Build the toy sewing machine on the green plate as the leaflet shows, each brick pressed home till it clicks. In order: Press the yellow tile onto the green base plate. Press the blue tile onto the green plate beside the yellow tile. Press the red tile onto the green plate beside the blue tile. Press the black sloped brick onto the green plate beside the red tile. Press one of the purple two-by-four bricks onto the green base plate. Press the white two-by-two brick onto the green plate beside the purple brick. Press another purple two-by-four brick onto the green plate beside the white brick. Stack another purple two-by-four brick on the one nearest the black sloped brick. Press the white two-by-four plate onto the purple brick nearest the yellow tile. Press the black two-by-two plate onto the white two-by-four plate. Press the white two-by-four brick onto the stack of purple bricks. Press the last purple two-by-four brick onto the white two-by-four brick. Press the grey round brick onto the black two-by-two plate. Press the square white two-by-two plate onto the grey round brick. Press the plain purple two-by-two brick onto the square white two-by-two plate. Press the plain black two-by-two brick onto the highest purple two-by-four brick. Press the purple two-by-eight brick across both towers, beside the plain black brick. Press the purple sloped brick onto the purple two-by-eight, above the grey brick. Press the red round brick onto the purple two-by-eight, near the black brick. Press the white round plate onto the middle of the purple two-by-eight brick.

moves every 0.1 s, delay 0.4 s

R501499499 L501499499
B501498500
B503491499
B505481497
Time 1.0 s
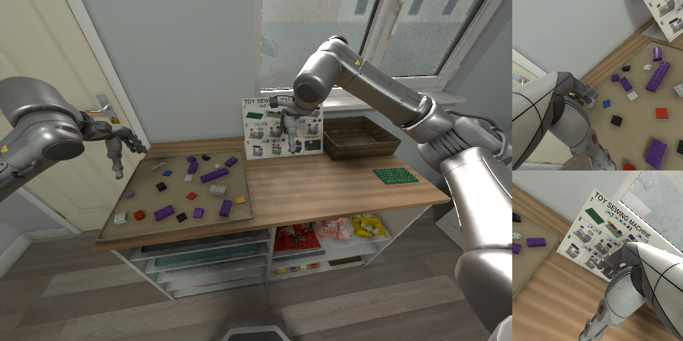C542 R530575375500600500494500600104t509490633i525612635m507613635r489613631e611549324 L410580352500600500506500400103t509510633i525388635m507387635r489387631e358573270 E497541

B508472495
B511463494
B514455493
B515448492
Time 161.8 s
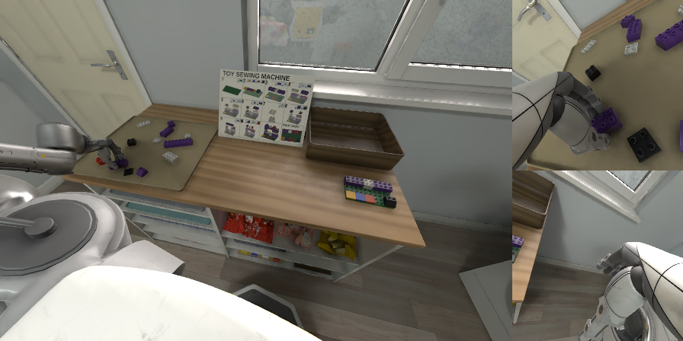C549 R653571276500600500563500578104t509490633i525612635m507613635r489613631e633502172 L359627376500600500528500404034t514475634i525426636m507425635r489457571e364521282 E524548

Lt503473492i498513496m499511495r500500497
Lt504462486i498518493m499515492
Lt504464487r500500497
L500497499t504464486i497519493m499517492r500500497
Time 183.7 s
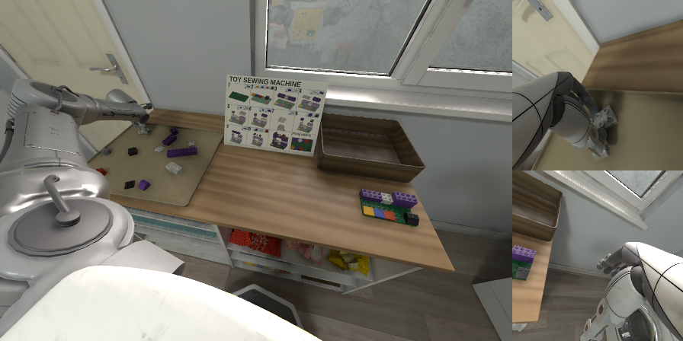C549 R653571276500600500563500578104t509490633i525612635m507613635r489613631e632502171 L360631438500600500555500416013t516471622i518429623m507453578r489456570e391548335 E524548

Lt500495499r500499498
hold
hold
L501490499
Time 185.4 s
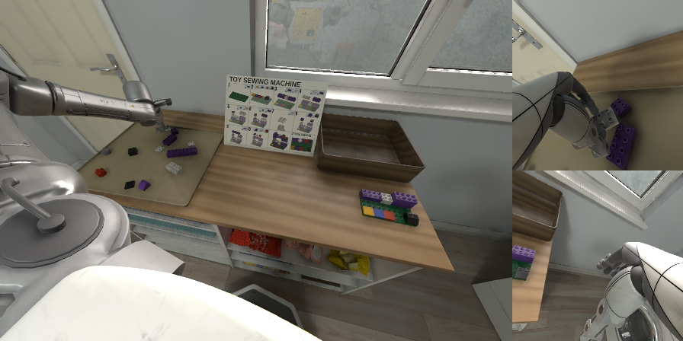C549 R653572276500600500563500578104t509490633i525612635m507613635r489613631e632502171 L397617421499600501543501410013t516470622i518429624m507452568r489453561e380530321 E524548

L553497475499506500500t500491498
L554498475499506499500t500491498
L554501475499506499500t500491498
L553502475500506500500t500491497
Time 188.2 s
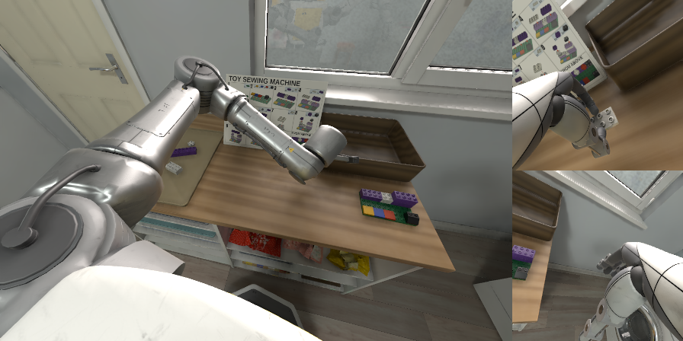C549 R652571276500600500563500578104t509490633i525612635m507613635r489613631e631502171 L554617354499600500487500401013t516470623i518429624m507452568r489454560e466543358 E524548

L552495481501505499500t499491498
L551496481501504499500t499492498e546502476
L547498482t499492497e542501476
L541501485500501498500t499491497
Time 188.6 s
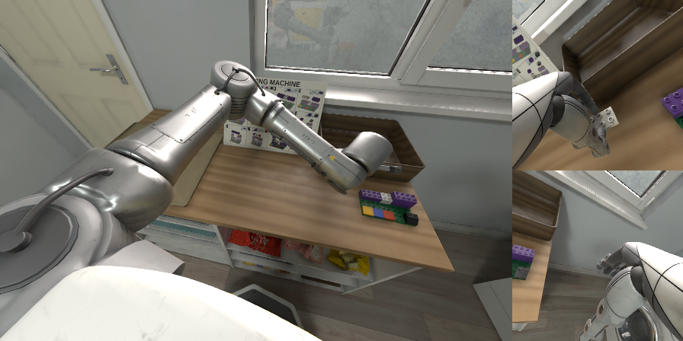C549 R652572276500600500563500578104t509490633i525612635m507613635r489613631e631502171 L577616346499600500480499402013t516470623i518429624m507452568r489454560e488544352 E524548

L532506488t499491497
L522510492t499491497
L512511496t499491497
L504509498t499491497
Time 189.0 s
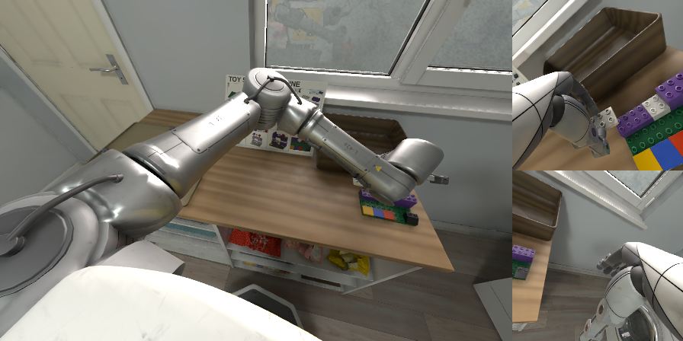C549 R652572276500600500563500578104t509490633i525612635m507613635r489613631e631502171 L598615338499600500475500403013t516470623i518429624m507452568r489454560e506545343 E524548

L500505500t499491498
Lt499491498
Lt499491497
Lt499491497
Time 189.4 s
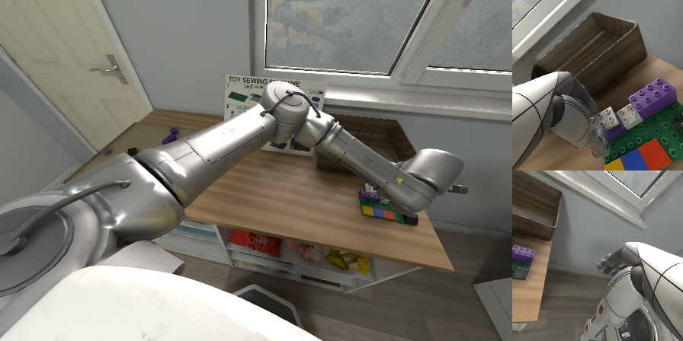C549 R652572276500600500563500578104t509490633i525612635m507613635r489613631e631502171 L607620335500600500475500403013t516470623i518429624m507452568r489454560e515549336 E524548

Lt499491497
Lt499491497
Lt499491497
Lt499491497
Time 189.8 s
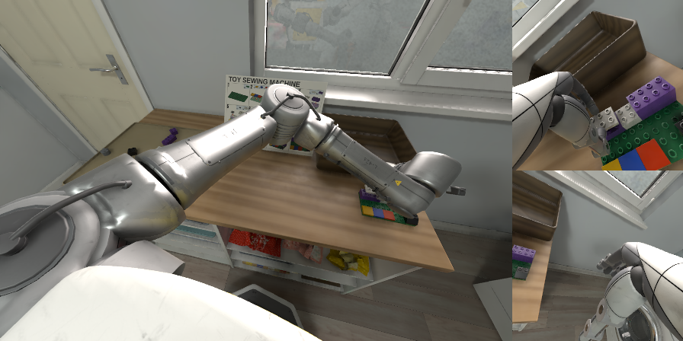C549 R652572276500600500563500578104t509490633i525612635m507613635r489613631e631502171 L607621335500600500475500403013t516470623i518429624m507452568r489454560e516550336 E524548

L498499500t499491497
L497499500t499491497
Lt499491497
Lt499491497
Lt499491497
Lt499491497
L499501500t499491497
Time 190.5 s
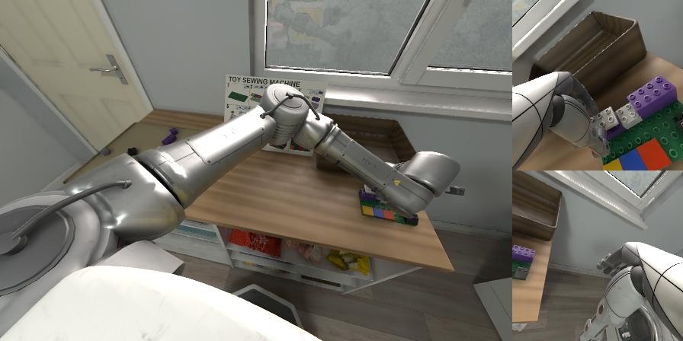C549 R652572276500600500563500578104t509490633i525612635m507613635r489613631e631502171 L607621335500600500475500403013t516470623i518429624m507452568r489454560e515550336 E524548

L498505500500499498500t499491497
L498507499t499491497
L498506499t499491497
L499505499500500499500t499491497
L499506499t499491497
L499505499t499495498i501505498
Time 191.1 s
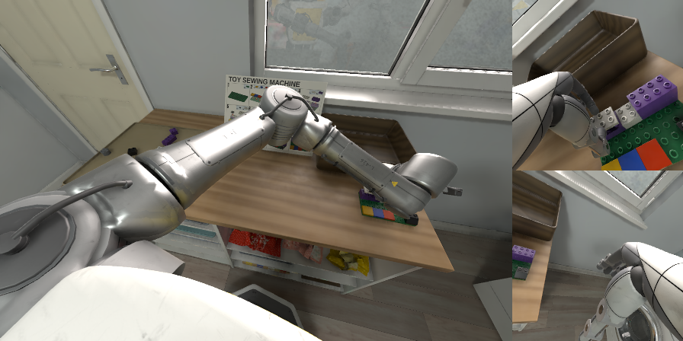C549 R652572276500600500563500578104t509490633i525612635m507613635r489613631e631502171 L606622335502600500476500403013t516470623i518429624m507452568r489454560e515551336 E524548

L498504500t500499500i500501500e503500498
Lt500500501i500499500
Lt500501501
Lt500501500i500498500
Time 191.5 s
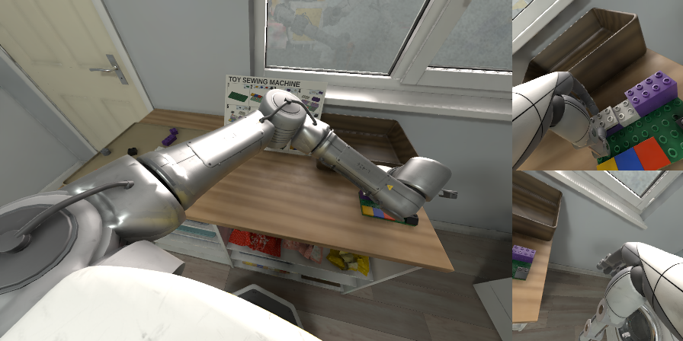C549 R652572276500600500563500578104t509490633i525612635m507613635r489613631e631502171 L607625335503600500476501403013t516470622i518429624m507452568r489454560e515554336 E524548

Lt500502500i500498501
Lt499503500i499496501
L499500499t499503500i499496501
L499498499t499503500
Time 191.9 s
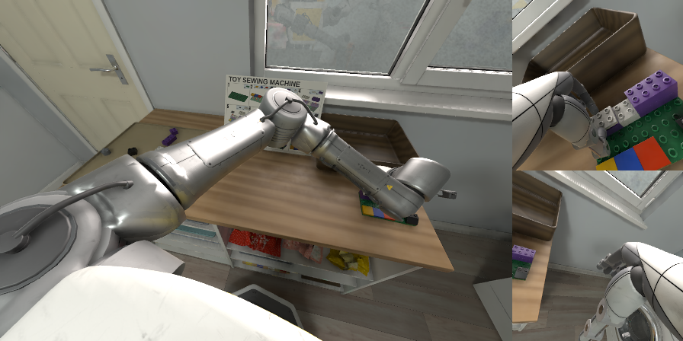C549 R652572276500600500563500578104t509490633i525612635m507613635r489613631e631502171 L607625335503600500476501403014t516471623i518429623m507452568r489454560e515553336 E524548

L499496499t500501500i500499500m500501504r500501503
L498492499t500499500i500501500m500502507r500501506
L498487500m500502508r500501507
L499487500t501497500i501504500m500500509r500502508
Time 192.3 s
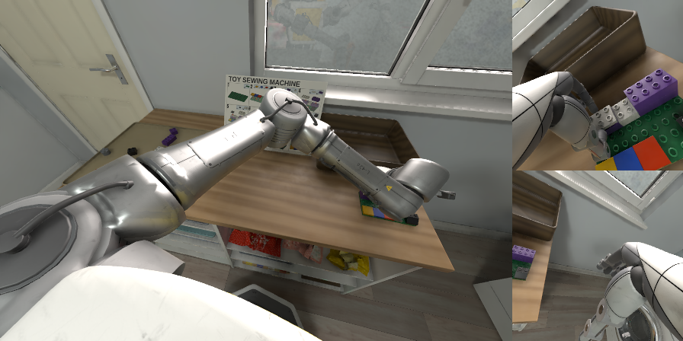C549 R652571276500600500563500578104t509490633i525612635m507613635r489613631e631502171 L607626335502600500476500403020t516474622i517424624m507452568r489454560e515553336 E524548

L499492500500500501500t501494500i501507500r500502506
L499497499500500502500t502491500
L499499499500500502500t501495500i501506500
L499500500t501495500i501506500
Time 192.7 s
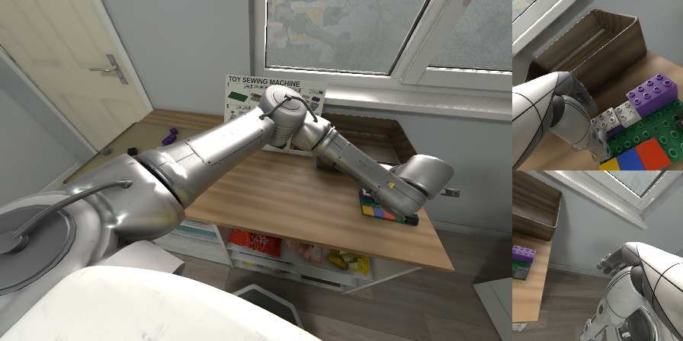C549 R652571276500600500563500578104t509490633i525612635m507613635r489613631e631502171 L606622335503600500476501403018t516474622i517425624m507454575r489455567e515552337 E524548

L499501500t500498499i500503499
L499504499t500494499i500505498m500500498r500500498
L499506499t501498500i500501500m500499500r500499500
L499508499t500499500i500502500m500499500r500499500
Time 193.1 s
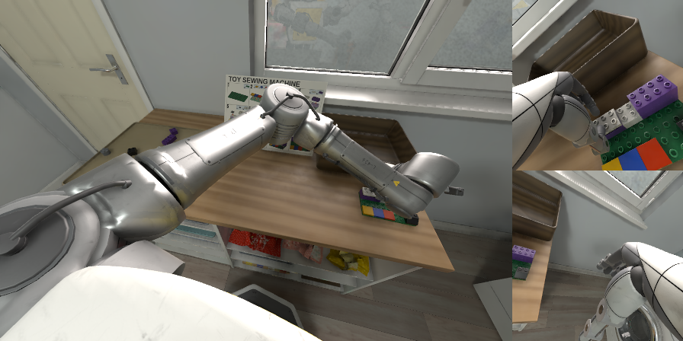C549 R652571276500600500563500578104t509490633i525612635m507613635r489613631e631502171 L606621335500600500476500403007t517466622i519432624m507453580r489457571e515550336 E524548

L499509499t500497499i501505499m500500498r500500498
L498511499500500501500t500494498i501507497m500500496r500500497
L498513499t500494499r500500497
L498515500t500496500i500502500m500500497r500500497
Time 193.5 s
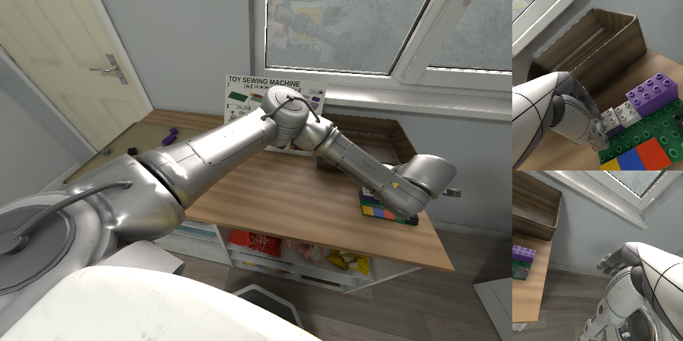C549 R652571276500600500563500578104t509490633i525612635m507613635r489613631e631502171 L607623335500600500476500403001t518462622i519437623m507453579r489456571e516552336 E524548

L498517501t499499502m500500497r500500497
L498518501t499499502m500500497r500500497
L498518500
Lt499498502m500500497r500499497
